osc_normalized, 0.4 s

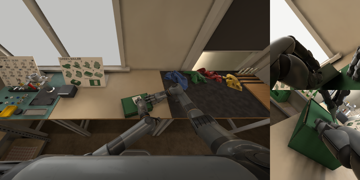R 534 -179 839, 0 24 -97, -11 96 24, 28, tips 58 103 74, 33 142 97, 6 153 101, -22 143 98. L 486 -39 931, 69 21 -69, -67 -19 -72, 0, tips 17 -39 123, 24 -52 124, 6 -51 123, -12 -45 120. Base. Head 0 52. Camera 122 2 1548, 62 0 -79, 0 -100 0

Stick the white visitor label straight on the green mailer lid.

[0.000, 0.000, 0.000, 0.000, 0.000, 0.000, 0.73, 0.000, 0.000, 0.000, 0.000, 0.000, 0.000, 0.000, 0.000, 0.000, 0.001, 0.015, -0.006, 0.002, -0.006, 0.000, 0.000, 0.000, 0.000, 1.00, 0.000, 0.000, 0.000, 0.000, 0.000, 0.000, 0.000, 0.000, 0.000, 0.000, 0.000, 0.000, 0.000, 0.000, 0.000, 0.000, 0.000]
